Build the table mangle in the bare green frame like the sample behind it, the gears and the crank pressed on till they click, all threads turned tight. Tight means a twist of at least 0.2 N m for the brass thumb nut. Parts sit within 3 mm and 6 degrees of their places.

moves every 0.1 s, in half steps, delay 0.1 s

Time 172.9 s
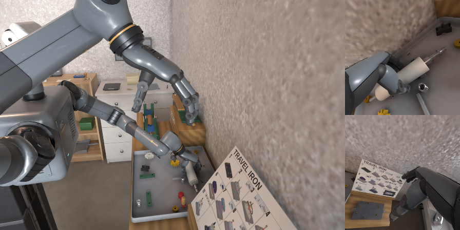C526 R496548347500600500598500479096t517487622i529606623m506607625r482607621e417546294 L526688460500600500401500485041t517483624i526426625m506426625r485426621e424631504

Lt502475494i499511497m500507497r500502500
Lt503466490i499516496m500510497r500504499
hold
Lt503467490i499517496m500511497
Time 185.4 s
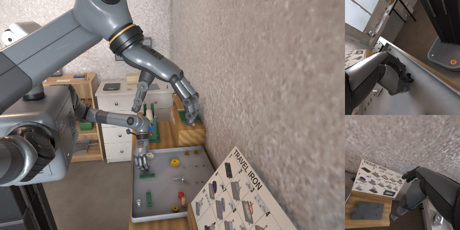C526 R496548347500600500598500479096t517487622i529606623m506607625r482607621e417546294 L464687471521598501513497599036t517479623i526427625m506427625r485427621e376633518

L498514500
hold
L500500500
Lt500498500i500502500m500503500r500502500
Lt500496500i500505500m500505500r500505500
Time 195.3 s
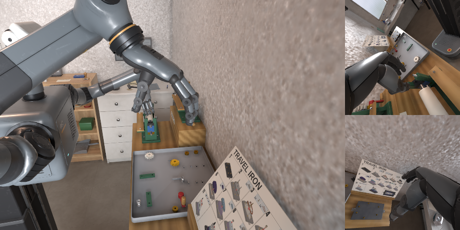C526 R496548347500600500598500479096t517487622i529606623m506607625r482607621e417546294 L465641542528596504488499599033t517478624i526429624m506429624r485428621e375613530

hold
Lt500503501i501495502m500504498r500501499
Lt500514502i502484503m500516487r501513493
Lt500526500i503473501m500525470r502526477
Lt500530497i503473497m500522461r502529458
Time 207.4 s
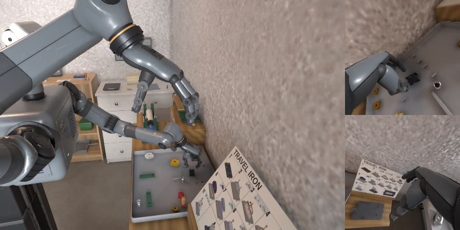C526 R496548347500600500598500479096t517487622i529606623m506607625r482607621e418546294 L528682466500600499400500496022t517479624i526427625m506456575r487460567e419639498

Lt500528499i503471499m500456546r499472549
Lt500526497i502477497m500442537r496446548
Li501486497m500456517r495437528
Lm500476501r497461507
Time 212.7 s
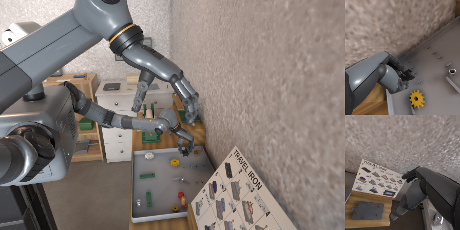C526 R496548347500600500598500479096t517487622i529606623m506607625r482607621e417546294 L518669484493600498402493479022t517472623i525435624m506434624r486439621e413637507

L454446588502468502500
L454446588500466502500
L454450588500466502500
L452460592500466500500e463484526
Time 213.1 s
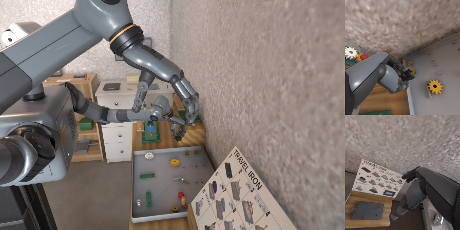C526 R496548347500600500598500479096t517487622i529606623m506607625r482607621e417546294 L508658503494600496411493456022t517472623i525435624m506434624r486439621e405635513

L450470596500464500500
L448476598500462502500
L450478598502464502500
L450478596502464500500
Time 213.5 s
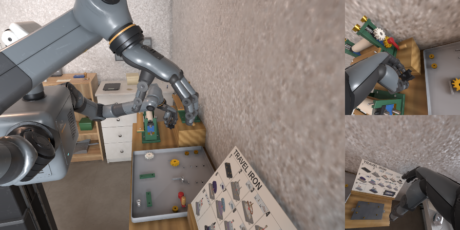C526 R496548347500600500598500479096t517487622i529606623m506607625r482607621e418546294 L497651523495600494426492434022t517472623i525435624m506434624r486439621e397632518

L450478596500464500500
L450478596500464500500
L448478598500462502500
L448478598502462502500e481482515
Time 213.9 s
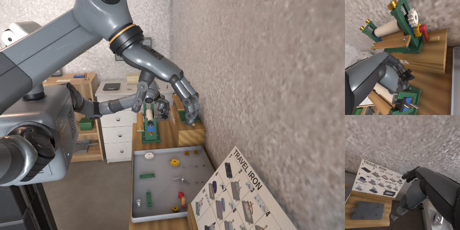C526 R496548347500600500598500479096t517487622i529606623m506607625r482607621e418546294 L486647544497600493446492416022t517472623i525435624m506434624r486439621e390631520

L450480596502464500500e483480515
L450482598502464500500e487482513
L450484598500464500500e493484512
L448484598500464500500e497482512
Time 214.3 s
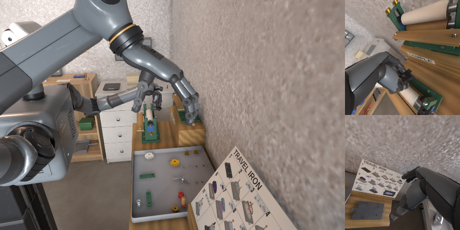C526 R496548347500600500598500479096t517487622i529606623m506607625r482607621e418546294 L475643565498600493471492405022t517472623i525435624m506434624r486439621e387627523

L448484596500462500500e501480514
L450484596502462502500e505476514
L450486594502464502500e509474514
L454490586502468500500
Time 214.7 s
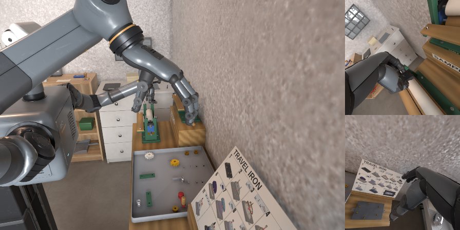C526 R496548347500600500598500479096t517487622i529606623m506607625r482607621e417546294 L464639586500600492499492400022t517472623i525435624m506434624r486439621e387623526

L463498572502474500500
L478514545502484500500
L489532520502492500500
L498540504
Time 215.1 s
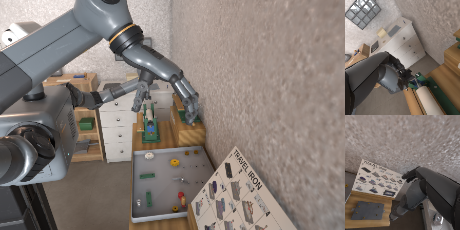C526 R496548347500600500598500479096t517487622i529606623m506607625r482607621e417546294 L457641599501600492515492401022t517472623i525435624m506434624r486439621e389619528

L500534500
L500518500
L500508500
hold
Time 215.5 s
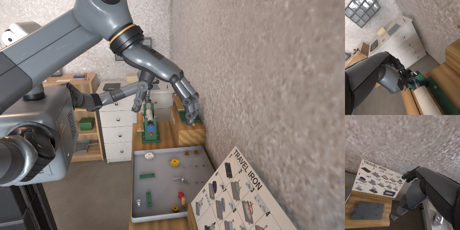C526 R496548347500600500598500479096t517487622i529606623m506607625r482607621e417546294 L457647599501600493516493402022t517472623i525435624m506434624r486439621e389621527

hold
L500500498
hold
hold
Lt502490498i500506499
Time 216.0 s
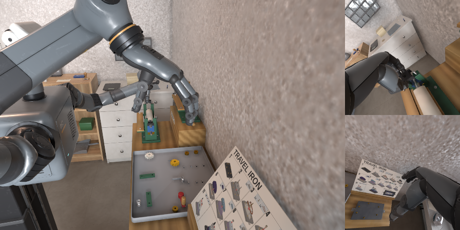C526 R496548347500600500598500479096t517487622i529606623m506607625r482607621e417546294 L457647599501600493516493401022t517472623i525435624m506434624r486439621e389621527

hold
L500500500500500502500
L502502500500498504500
L502506500
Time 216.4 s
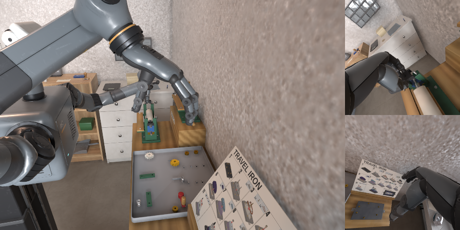C526 R496548347500600500598500479096t517487622i529606623m506607625r482607621e417546294 L457647599500600493516493402022t517472623i525434625m506434624r486439621e389621527

L500510498500500502500
L500512498500500502500
L500512500
L500510500
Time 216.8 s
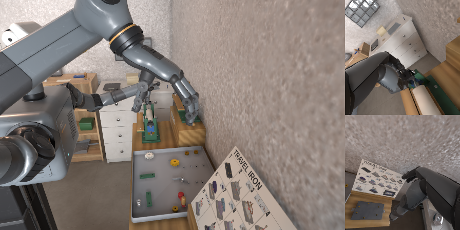C526 R496548347500600500598500479096t517487622i529606623m506607625r482607621e417546294 L457649599499600493517493402022t517472623i525434625m506434624r486439621e390621526

L500508500
L500504500
hold
hold
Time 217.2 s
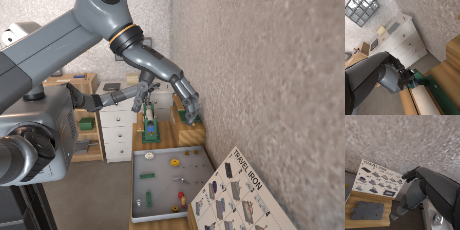C526 R496548347500600500598500479096t517487622i529606623m506607625r482607621e417546294 L457651599499600493517493402022t517472623i525434625m506434624r486439621e390622526

L500514500
L500526502
L498530502
L498526502t501491498r500502499
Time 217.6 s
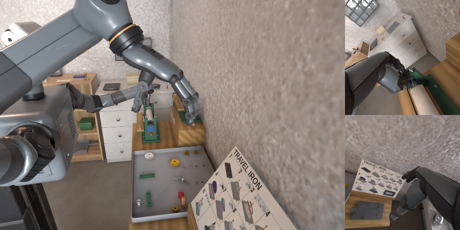C526 R496548347500600500598500479096t517487622i529606623m506607625r482607621e417546294 L457654599499600493516493402022t517472623i525435625m506434624r486439621e390623526

L500522500
L500516500
L500512500
L500508500
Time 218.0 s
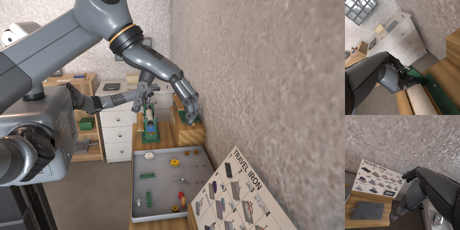C526 R496548347500600500598500479096t517487622i529606623m506607625r482607621e417546294 L457659599498600493517493402022t517473623i525435625m506434624r486440621e389624525

L500504500
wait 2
Lt501495499i500503499m500502499r500500501
Lt500499500i500501500m500501500r500501500
Lt500501500i500499500m500499500r500499500
